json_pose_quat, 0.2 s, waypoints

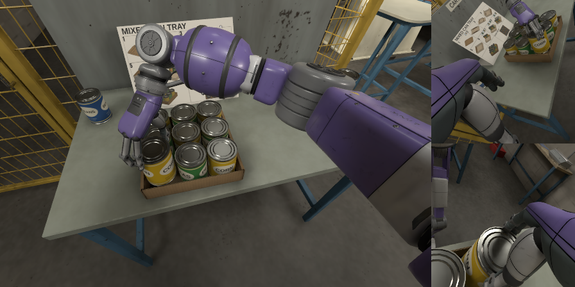R 447 60 1000, 0 0 -100, -69 72 1, 75, tips 16 3 125, 24 94 127, 6 93 126, -10 43 56. L 334 440 1158, 0 0 -100, -71 70 0, 96, tips 15 10 124, 24 -104 125, 6 -105 126, -10 -40 66. Base. Head -14 50. Camera 143 -19 1353, 62 -16 -77, -24 -97 0
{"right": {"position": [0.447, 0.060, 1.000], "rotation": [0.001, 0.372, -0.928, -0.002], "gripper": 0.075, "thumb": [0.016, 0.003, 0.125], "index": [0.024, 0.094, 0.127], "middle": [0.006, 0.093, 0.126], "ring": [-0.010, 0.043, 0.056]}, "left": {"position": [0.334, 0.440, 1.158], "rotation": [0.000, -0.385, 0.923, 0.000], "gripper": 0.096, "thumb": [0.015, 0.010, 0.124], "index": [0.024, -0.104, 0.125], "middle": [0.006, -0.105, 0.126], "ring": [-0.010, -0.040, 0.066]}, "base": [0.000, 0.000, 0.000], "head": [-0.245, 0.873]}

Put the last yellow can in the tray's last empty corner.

{"right": {"position": [0.447, 0.060, 0.977], "gripper": 0.061, "thumb": [0.018, 0.042, 0.120], "index": [0.022, 0.079, 0.129], "middle": [0.006, 0.070, 0.122]}, "left": {"position": [0.333, 0.440, 1.158], "index": [0.023, -0.104, 0.125], "ring": [-0.010, -0.040, 0.065]}, "head": [-0.244, 0.873]}
